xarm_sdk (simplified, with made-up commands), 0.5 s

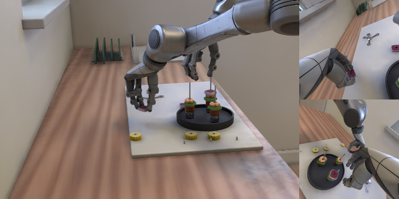R 578 -106 138, 0 1 -100, 94 34 0, 38, tips 14 24 134, 25 78 136, 6 78 135, -11 44 70. L 763 -44 72, 0 0 -100, -64 77 0, 26, tips 15 -28 135, 26 -70 136, 7 -70 136, -11 -44 66. Base. Camera 824 1085 473, -7 -94 -32, -100 8 -3
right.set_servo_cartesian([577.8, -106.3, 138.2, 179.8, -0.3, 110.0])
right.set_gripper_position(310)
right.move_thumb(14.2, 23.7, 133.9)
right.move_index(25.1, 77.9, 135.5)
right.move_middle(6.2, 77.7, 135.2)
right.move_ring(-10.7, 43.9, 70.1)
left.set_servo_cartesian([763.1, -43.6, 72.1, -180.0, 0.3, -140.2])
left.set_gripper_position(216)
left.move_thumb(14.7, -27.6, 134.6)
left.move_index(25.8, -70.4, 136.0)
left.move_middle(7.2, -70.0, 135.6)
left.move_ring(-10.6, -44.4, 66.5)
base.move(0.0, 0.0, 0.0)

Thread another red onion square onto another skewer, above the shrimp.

right.set_servo_cartesian([615.7, -157.4, 88.5, 179.9, 0.2, 90.8])
right.move_thumb(14.2, 23.3, 133.8)
right.move_index(25.1, 77.7, 135.5)
right.move_middle(6.4, 78.0, 135.2)
right.move_ring(-10.7, 43.9, 70.3)
left.set_servo_cartesian([684.2, -45.1, 151.4, -180.0, -0.2, -141.7])
left.set_gripper_position(96)
left.move_thumb(15.6, -32.8, 133.8)
left.move_index(25.4, -67.5, 135.4)
left.move_middle(7.0, -66.9, 134.6)
left.move_ring(-10.6, -44.9, 65.9)
